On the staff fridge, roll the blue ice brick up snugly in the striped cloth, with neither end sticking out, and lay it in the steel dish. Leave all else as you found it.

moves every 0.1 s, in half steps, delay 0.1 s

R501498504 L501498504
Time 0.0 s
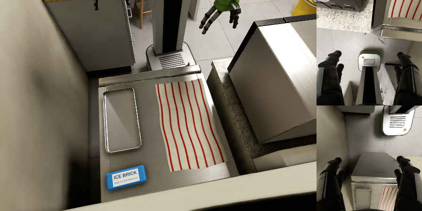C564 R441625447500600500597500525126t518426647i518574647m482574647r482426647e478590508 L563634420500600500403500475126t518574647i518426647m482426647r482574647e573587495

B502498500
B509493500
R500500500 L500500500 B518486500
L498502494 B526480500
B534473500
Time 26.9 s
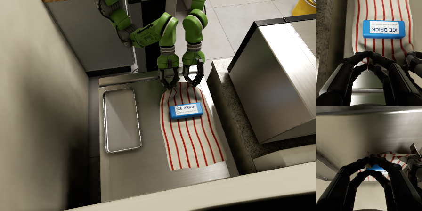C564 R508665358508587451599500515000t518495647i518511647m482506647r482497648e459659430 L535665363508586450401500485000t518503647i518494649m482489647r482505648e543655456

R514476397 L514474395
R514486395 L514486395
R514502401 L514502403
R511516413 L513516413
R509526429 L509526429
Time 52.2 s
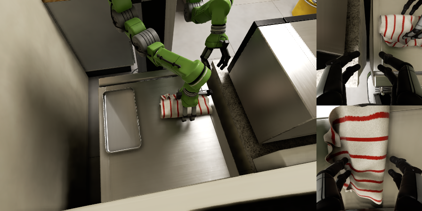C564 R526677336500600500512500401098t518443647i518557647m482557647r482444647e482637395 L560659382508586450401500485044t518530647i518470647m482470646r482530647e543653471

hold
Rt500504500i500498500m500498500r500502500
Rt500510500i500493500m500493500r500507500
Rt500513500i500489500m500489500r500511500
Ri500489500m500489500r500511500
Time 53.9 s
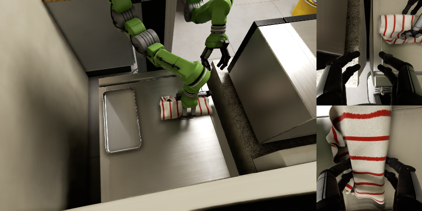C564 R526678336500600500512500401064t518457646i518537647m482538647r482457646e482637396 L560659382508586450401500485044t518530647i518470647m482470646r482530647e543653471

Rt500515499i500481496m500481496r500521498
Rt500529494i500463488m500463488r500539490
Rt500539489i500450478m500450478r500552481
hold
R498492500
R498476500m500449478r500551481
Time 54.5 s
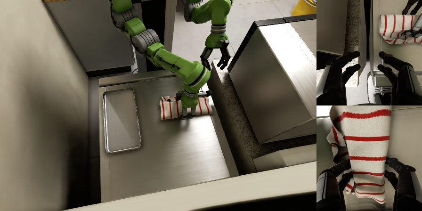C564 R526678336500600500512500401062t518459646i518536646m482537646r482459646e482637396 L560659382508586450401500485044t518530647i518470647m482470646r482530647e543653471

R498456502500498500500i500450478
R492442503500490500500
R481438504500480500500t500538489e489448505 Le500502498
R472444503500472500500
R469452505500468500500r500551480
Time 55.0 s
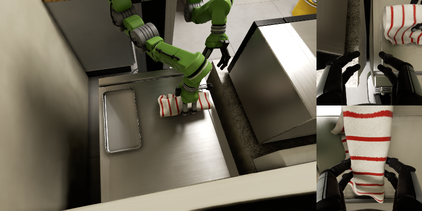C564 R523666336500600500522500402062t518459646i518537646m482538646r482459646e481629395 L560659382508586450401500485044t518530647i518470647m482470646r482530647e543653471

R472462503500470500500i500448477
R480470502500476500500
R488484503r500553480
R496492504500496500500
hold
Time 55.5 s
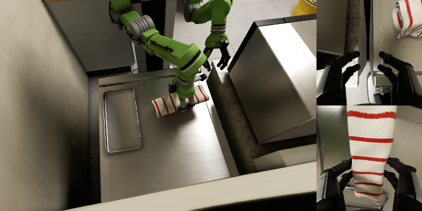C564 R518659337500600500541500409062t518461646i518539647m482537646r482458646e477622397 L560659382508586450401500485044t518530647i518470647m482470646r482530647e543653471

hold
hold
hold
hold
hold
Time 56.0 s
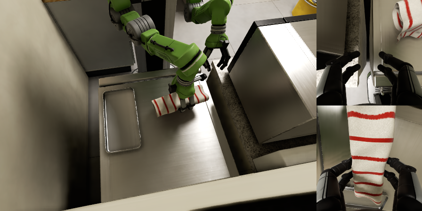C564 R518659337500600500541500409062t518461646i518539647m482537646r482458646e477622397 L560659382508586450401500485044t518530647i518470647m482470646r482530647e543653471

hold
hold
hold
hold
R486498499500490500500
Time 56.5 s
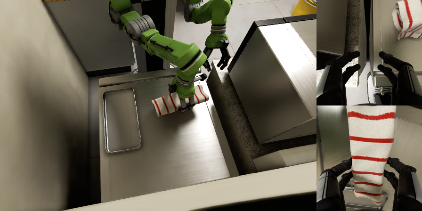C564 R518659337500600500541500409062t518461646i518539647m482536646r482458646e477622397 L560659382508586450401500485044t518530647i518470647m482470646r482530647e543653471

R474498495500480500500
R460498494500472500500
R452500493500466500500
R450500493500462500500
R450502493500462500500
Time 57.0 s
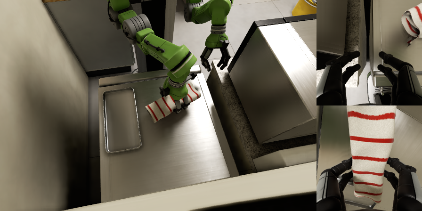C564 R510659335500600500561500421062t518461646i518539647m482536646r482458646e474621398 L560659382508586450401500485044t518530647i518470647m482470646r482530647e543653471

R450502493500464500500t500536488
R451500491500462500500
R451500491500462502500
R450500493500462502500e482502500
R450500493500462500500e482512498 Le500500496
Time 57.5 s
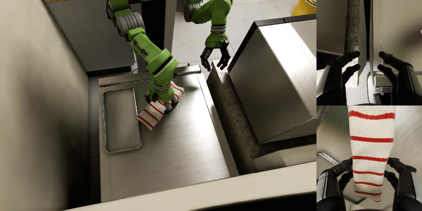C564 R497660332500600500585500447062t518461646i518539647m482536646r482458646e467620400 L560659382508586450401500485044t518530647i518470647m482470646r482530647e543653471

R450500493500464500500e482512496 Le500498498
R450500493500464500500e482506498
R453498491500462500500e482504498 Le500498500
R452500493500462500500e484504496 Le500496500
R452504493500462502500e484506498 Le500496500
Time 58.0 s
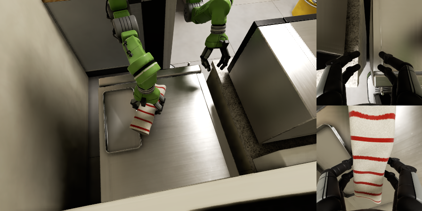C564 R484661330501600500598499479062t518462646i518540647m482536646r482458646e462623400 L560659382508586450401500485044t518530647i518470647m482470646r482530647e543653471

R449510491500462502500
R445514491500462500500
R442520492500464500500
R444526493498470502500
R443528490498482502500
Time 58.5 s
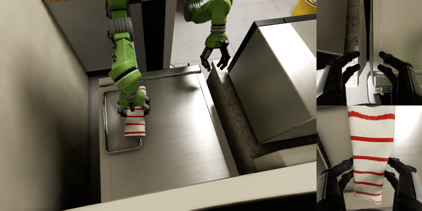C564 R470665327501600501599499513062t518462646i518540647m482536646r482458646e457624400 L560659382508586450401500485044t518530647i518470647m482470646r482530647e543653472

R443526490
R448524493
R454522494500500500500
R462520496
R472514497
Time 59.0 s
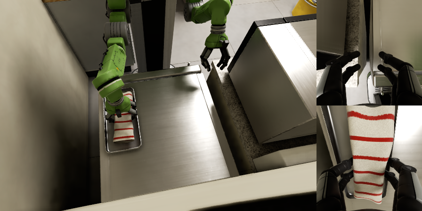C564 R456673324501600501598499519062t518462646i518540647m482536646r482458646e452628399 L560659382508586450401500485044t518530647i518470647m482470646r482530647e543653472

R486508501
R496500502
hold
hold
hold
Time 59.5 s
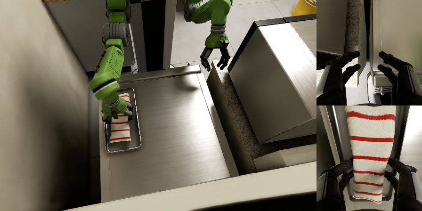C564 R453675324500600500598500519062t518462646i518540647m482536646r482458646e451630399 L560659382508586450401500485044t518530647i518470647m482470646r482530647e543653472

hold
hold
R500496502
hold
hold
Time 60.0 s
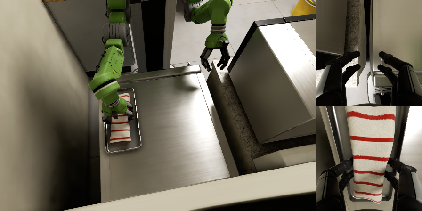C564 R453675324500600500598500519062t518462646i518540647m482536646r482458646e451630399 L560659382508586450401500485044t518530647i518470647m482470646r482530647e543653472

hold
hold
R500500502
R500506502t500535489i500446477r500553480
R500506502t500525494i500459487m500463488r500541489
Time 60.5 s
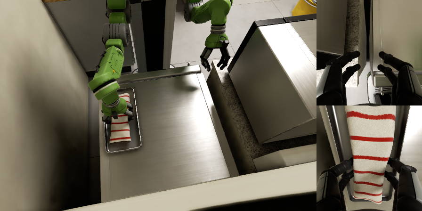C564 R453675324500600500598500519062t518462646i518540647m482536646r482458646e451630399 L560659382508586450401500485044t518530647i518470647m482470646r482530647e543653472

R500502502t501504500i500487499m500491499r500514499
Rt501489500i500509500m500512500r500494500
R502494502t501487501i500512500m500515500r500491500
R502480502t500486500i500514499m500517499r500489499
R500466502t500495500i500508499m500509499r500493500
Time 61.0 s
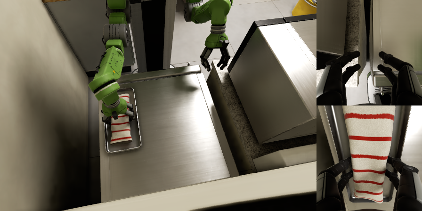C564 R453675324500600500598500519081t519451647i518547647m482547647r482452647e451630399 L560659382508586450401500485044t518530647i518470647m482470646r482530647e543653472

R500446504i500502500m500502500r500498500
R499428506t499500500i500501500m500501500r500499500
R497422514t500494500i500506500m500506500r500494500e500458502
R494430522t500489500i500511500m500511500r500489500e498474504
R496456516e498488502
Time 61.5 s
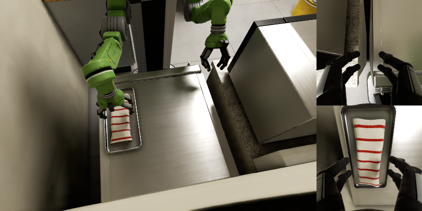C564 R453659326500600500598500519095t518445647i518555647m482555646r482445647e450622399 L560659382508586450401500485044t518530647i518470647m482470646r482530647e543653472

Re500496498
hold
hold
hold
hold
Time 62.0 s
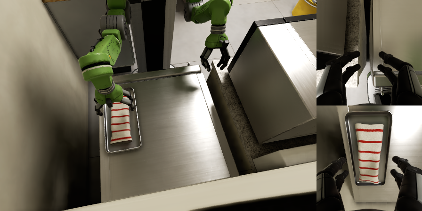C564 R453656327500600500598500519110t518437647i518563647m482563647r482437647e450620399 L560659382508586450401500485044t518530647i518470647m482470646r482530647e543653472

hold
hold
hold
hold
hold
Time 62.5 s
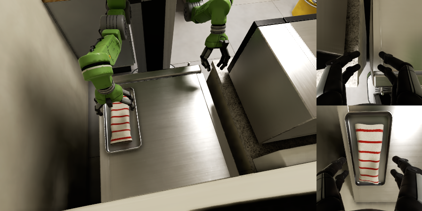C564 R453656327500600500598500519110t518437647i518563647m482563647r482437647e450620399 L560659382508586450401500485044t518530647i518470647m482470646r482530647e543653472

hold
hold
hold
hold
hold
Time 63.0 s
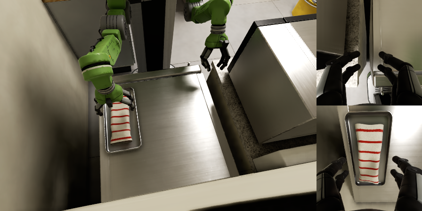C564 R453656327500600500598500519110t518437647i518563647m482563647r482437647e450620399 L560659382508586450401500485044t518530647i518470647m482470646r482530647e543653472

done
